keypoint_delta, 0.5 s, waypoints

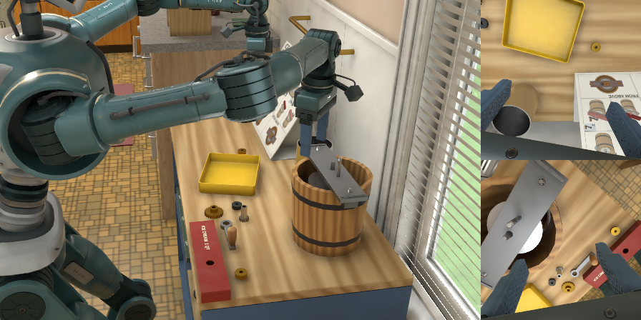R 159 495 1032, 0 100 0, -49 0 -87, 78. L 47 495 1449, 0 100 0, 7 0 100, 110. Base. Camera 786, 0 46 89, 100 -1 0

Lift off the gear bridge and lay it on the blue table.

R500500500500500499500500499 L500500499 B500500583
